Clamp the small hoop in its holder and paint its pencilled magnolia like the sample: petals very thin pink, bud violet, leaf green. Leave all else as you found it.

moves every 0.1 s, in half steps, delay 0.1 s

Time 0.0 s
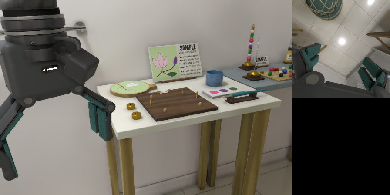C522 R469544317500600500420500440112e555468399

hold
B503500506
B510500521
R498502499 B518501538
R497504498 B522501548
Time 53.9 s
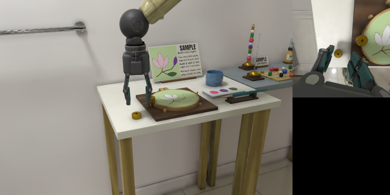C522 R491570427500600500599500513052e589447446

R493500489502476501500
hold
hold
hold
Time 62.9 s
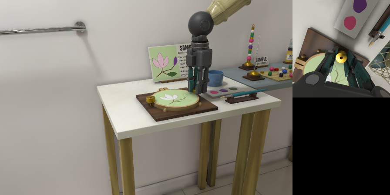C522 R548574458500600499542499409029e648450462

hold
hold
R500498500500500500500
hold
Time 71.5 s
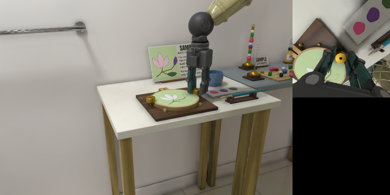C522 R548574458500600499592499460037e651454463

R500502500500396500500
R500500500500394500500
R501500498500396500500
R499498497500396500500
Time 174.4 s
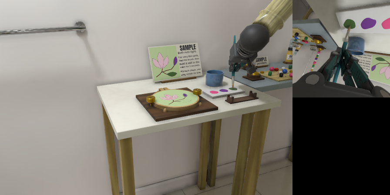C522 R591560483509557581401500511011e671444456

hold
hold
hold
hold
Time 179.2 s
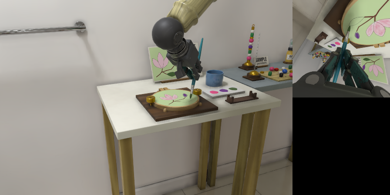C522 R542555447547565560421500562011e601442449

R498502499
R499504502
R499504502
R499506502
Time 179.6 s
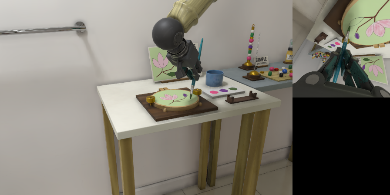C522 R542555447547565560421500562011e601443449

R500506500
R501506498
R500498500
hold
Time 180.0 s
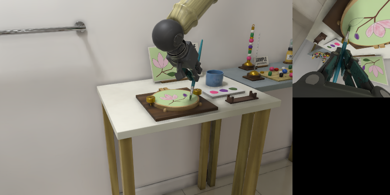C522 R542556448547565560421500562011e600443449

hold
hold
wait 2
R501500498
R501502498
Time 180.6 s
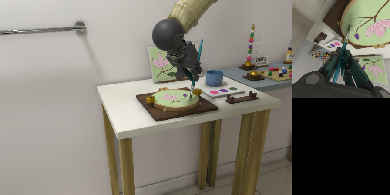C522 R542556448547565560421500562011e601443449

R499504497
R500500500
R500500500
hold
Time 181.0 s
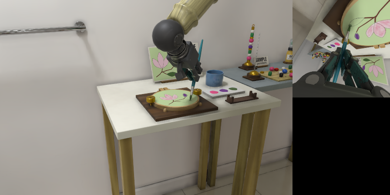C522 R542556448547565560421500562011e601443449

hold
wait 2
R498500499
R499502497
R498504496
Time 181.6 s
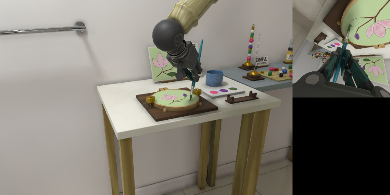C522 R542556448547564560421500562011e600443449

R497504493
R494504491
R492504490
R491504492
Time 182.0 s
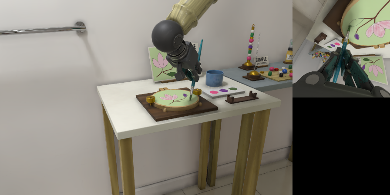C522 R542556447548564561421500562011e599443449

R491504492
R491504492
R490504494
R489504496
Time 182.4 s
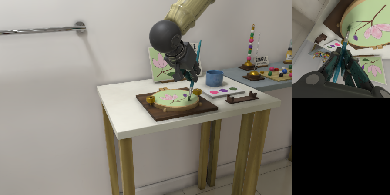C522 R540556445548564560421501562011e597443448

R488504497
R488504497
R488504497
R487504499
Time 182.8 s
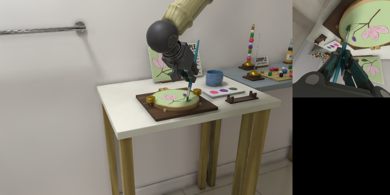C522 R538556445548564560421501562011e595444447

R487504502
R489504503
R489504503
R489504503
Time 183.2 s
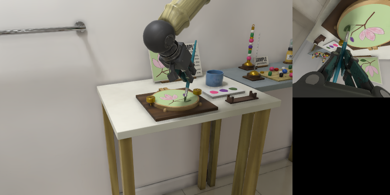C522 R536556444548564560421502561011e594444447

R488504504
R488502504
R492498502
R500492500
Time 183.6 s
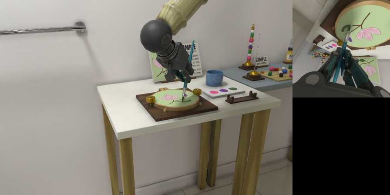C522 R534556445548565560421501562011e593444446

R522490506
R540494510
R541500513
R528504508
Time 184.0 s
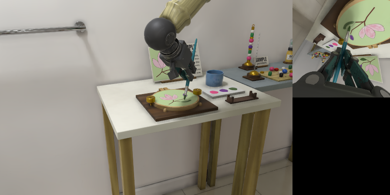C522 R539555446547565560421500562011e599442448

R512508503
R502508501
R495506501
R490504501
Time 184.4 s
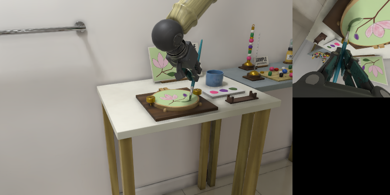C522 R542556447547565560421501562011e599443449

R488504500
R487504502
R487504502
R487504499
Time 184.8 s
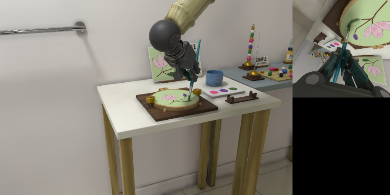C522 R540556448548564560421502562011e598443448

R488504497
R486504496
R486504496
R488504497
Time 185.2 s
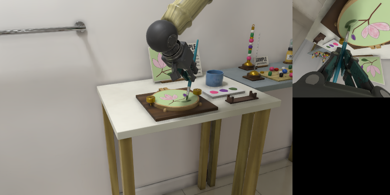C522 R538556447548564560421501562011e596443447

R489504496
R489504496
R487504494
R488504493
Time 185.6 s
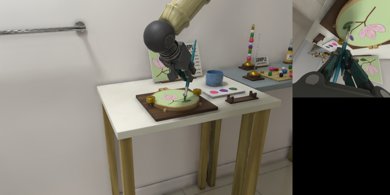C522 R536556446548564560421501562011e594444447

R490504494e496508502
R491504495
R493498496
R498494496
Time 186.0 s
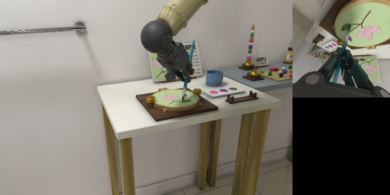C522 R534556445548564560421501562011e593444447

R517492503
R535494507
R536498510
R524504507
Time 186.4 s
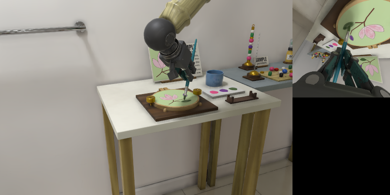C522 R539555446547565560421500562011e598442448

R510508503
R501508498
R495506497
R489504496
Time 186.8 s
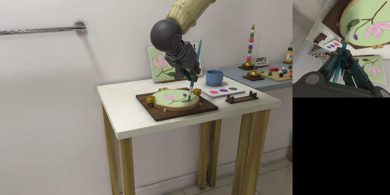C522 R541556447547564560421500562011e598443448

R484504495
R483504494
R483504494
R484504495
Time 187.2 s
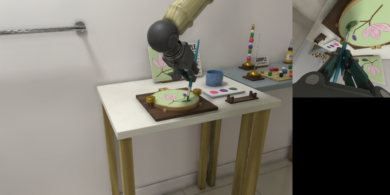C522 R538556446548564560421501562011e596443447

R483504497
R485504498
R489504498
hold
